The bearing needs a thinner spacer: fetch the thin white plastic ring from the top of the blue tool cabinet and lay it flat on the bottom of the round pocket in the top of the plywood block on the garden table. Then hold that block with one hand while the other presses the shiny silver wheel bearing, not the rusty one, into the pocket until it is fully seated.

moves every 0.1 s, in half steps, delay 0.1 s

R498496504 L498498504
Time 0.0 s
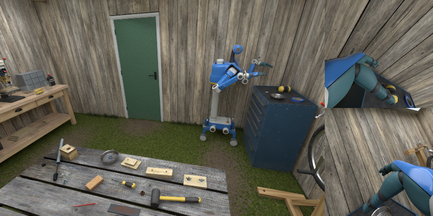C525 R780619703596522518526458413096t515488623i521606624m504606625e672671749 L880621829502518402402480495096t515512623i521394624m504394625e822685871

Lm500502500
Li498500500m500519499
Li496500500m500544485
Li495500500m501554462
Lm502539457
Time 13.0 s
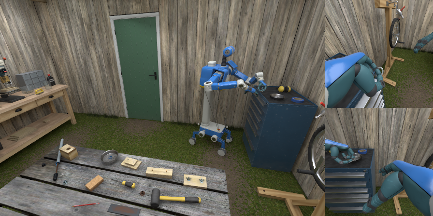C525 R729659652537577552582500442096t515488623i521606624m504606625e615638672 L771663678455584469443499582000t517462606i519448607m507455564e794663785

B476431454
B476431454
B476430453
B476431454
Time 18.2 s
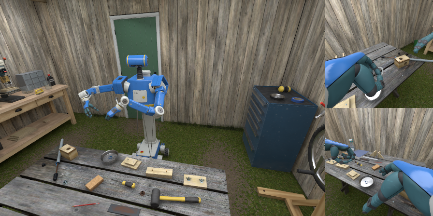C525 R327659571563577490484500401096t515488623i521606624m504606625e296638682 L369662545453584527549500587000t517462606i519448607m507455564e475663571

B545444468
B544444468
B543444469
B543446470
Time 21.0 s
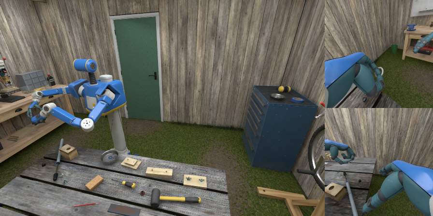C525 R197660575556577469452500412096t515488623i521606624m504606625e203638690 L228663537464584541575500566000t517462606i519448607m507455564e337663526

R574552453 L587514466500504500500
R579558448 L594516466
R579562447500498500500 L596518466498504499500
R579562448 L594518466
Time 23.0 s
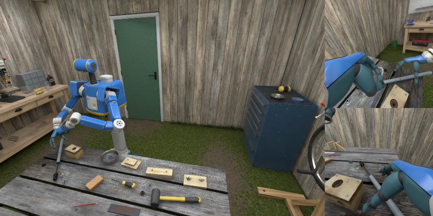C525 R256714536557577471454501411096t515488623i521606624m504606625e216684652 L289676514468585542579500561000t517462606i519448607m507455564e396671531

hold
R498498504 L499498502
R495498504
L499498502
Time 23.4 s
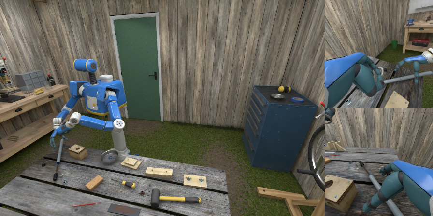C525 R256714536557577471454501411096t515488623i521606624m504606625e216683653 L289676514468585542579500561000t517462606i519448607m507455564e396671531

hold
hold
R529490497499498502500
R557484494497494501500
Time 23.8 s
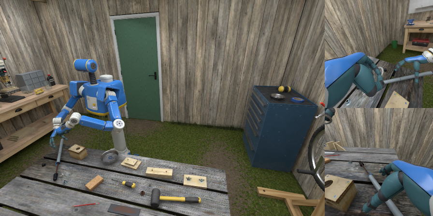C525 R256714536557577471454501411096t515488623i521606624m504606625e215683653 L289676513468585542579500561000t517462606i519448607m507455564e396671531

R576484492498492499500 L501496503
R579494491500492500500
R572500492500492500500
R556506495
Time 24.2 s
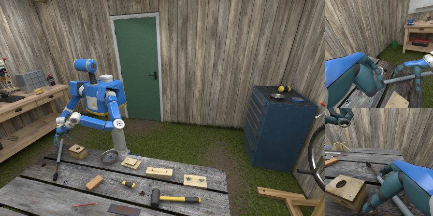C525 R269712535558576473458500409096t515488623i521606624m504606625e221688648 L289676514468585542579500561000t517462606i519448607m507455564e396671531

R532504499500496500500
hold
hold
hold
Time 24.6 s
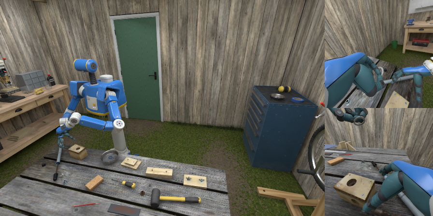C525 R276713534559577475461500408096t515488623i521606624m504606625e224690645 L289676514468585542579500561000t517462606i519448607m507455564e396671531

R517516498t500505501i500495501m500495500 L511520513490502493500
R534536491 L525544522480504487500
R545546487t500505501i500493501m500495500 L535562532473506482500
R540542487t500506500i500495500m500495500 L541566535472508481500
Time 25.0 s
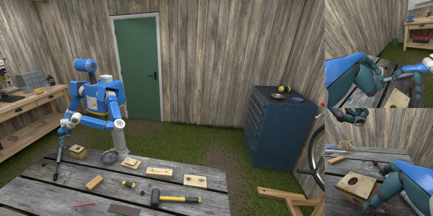C525 R279717533559577475461500408095t515492624i521601625m504603625e227692644 L291680515472589537580500560000t517462606i519448607m507455564e398671533

R534536491t500506500i500495500m500495500 L540570536470508480500
R524530492t500505500i500496500m500495500 L538574535468506479500
R513516496t500505500i500496500m500495500 L534576534471506478500
Rt500506500i500496500m500495500 L531578532473506479500
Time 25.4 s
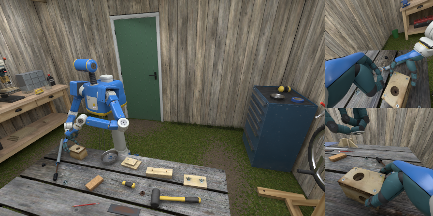C525 R286725530559577475461500408081t515499624i521595626m504597625e234696642 L300695521486597518583501556000t517462606i519448607m507455564e406672538

Rt500505500i500501500m500495500 L519574524477506484500
Rt500505500m500495500 L511566514481504488500
Rt500501500i500499500m500499500 L503554506488502492500
Rt500508500i500493500m500498500 L501540503
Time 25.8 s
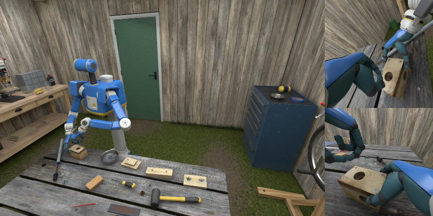C525 R287726530559577475461500408074t515504624i521594625m504592625e234697642 L305710525498600502585500553000t517462606i519448607m507455564e408676544

Rt500516500i500488501m500495500 L499522502498500499500
Rt501522499i500487500m500493499
L499500502
Rt501521499i499487500m500492500
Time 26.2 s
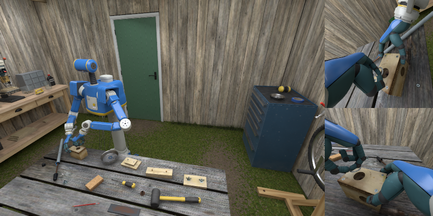C525 R287726530559577475461500408070t515506624i521591626m504591625e234697642 L305716525500600500585500552000t517462606i519448607m507455564e408678546

Rm500492500
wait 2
L495508504
L492518507
L492524507
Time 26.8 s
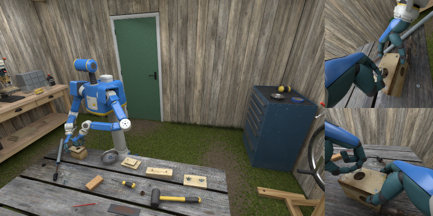C525 R287726530559577475461500408070t515506624i521591625m504591625e234697642 L304718525500600500585500552000t517462606i519448607m507455564e408678546

L494522503
L496518503
L499512502
L501506503
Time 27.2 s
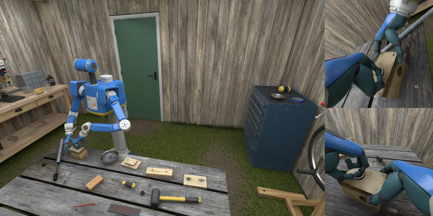C525 R287726530559577475461500408070t515506624i521591625m504591625e234697642 L303723526500600500585500552000t517462606i519448607m507455564e407680547

hold
hold
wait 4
Lt499498499i500502500
Lt499500500i500501500
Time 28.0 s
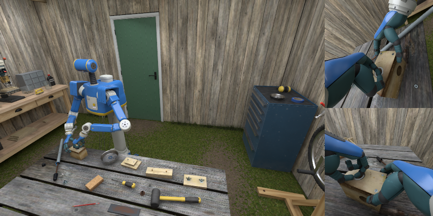C525 R287726530559577475461500408070t515506624i521591625m504591625e234697642 L303723526500600500585500552000t517462606i519448607m507455564e407681548

Lt500502500i500498500
Lt501505500i500495499
Lt500510500i498487500m500500502
Lt499516500i497481500m500501506
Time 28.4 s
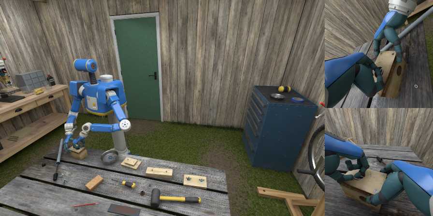C525 R287726530559577475461500408070t515506624i521591625m504591625e234697642 L303723526500600500585500552000t517464606i519446607m507455564e407680548

Lt499512500i498485500m500501507
Lm500500506
Lm500500504
hold
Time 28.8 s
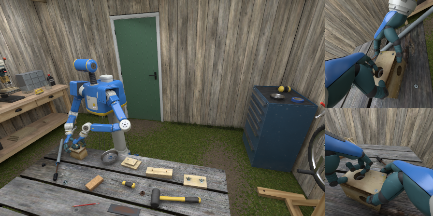C525 R287726530559577475461500408070t515506624i521591625m504591625e234697642 L303723526500600500585500552022t516479606i517427607m507456571e407680548

Lm500500502
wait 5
L500488500
L500468500500496500500
L501452489498490499500
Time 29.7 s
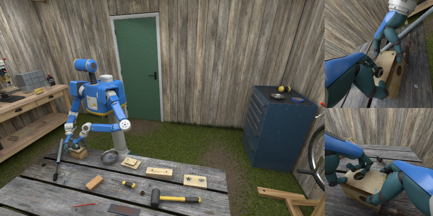C525 R287726530559577475461500408070t515506624i521591625m504591625e234697642 L303723526500600500585500552023t516479606i517427607m507456574e407680548

L501444471500486500500
L504456444500484500500
L506480415500482500500
L507500395500482500500
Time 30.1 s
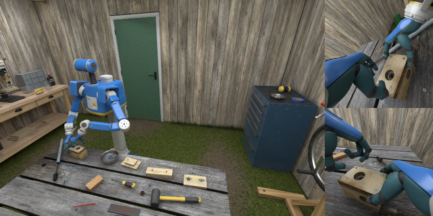C525 R287726530559577475461500408070t515506625i521591625m504591625e234697642 L304714520500600500580500559023t516479606i517427607m507456574e405678544

L509508387500482500500
L510510386498482499500
L511510384498482499500
L508512385497482501500
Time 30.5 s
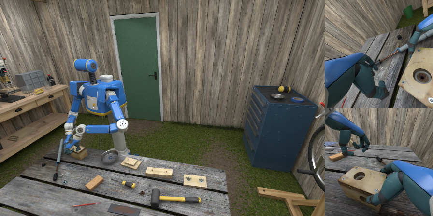C525 R287726530559577475461500408070t515506625i521591625m504591625e234697642 L306715497501600501572499569023t516479606i517427607m507456574e402676539

L509514387499482502500
L508520389500482500500
L509526392498484499500
L508536403498488499500
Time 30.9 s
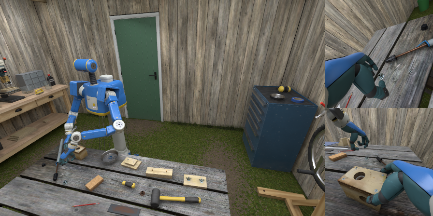C525 R287726530559577475461500408070t515506625i521591625m504591625e234697642 L307719473500600501563499578023t516479606i517427607m507456574e395674533

L506542418497490501500
L505544437
L503540454
L503528472498498499500
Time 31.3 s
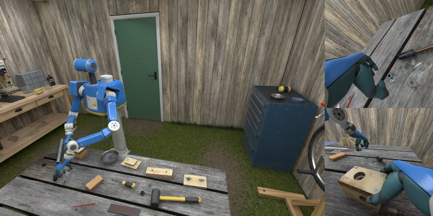C525 R287726530559577475461500408070t515506625i521591625m504591625e234697642 L309727456500600501557499582023t516479606i517427607m507456574e386674530

L501514489
L499502497
hold
hold
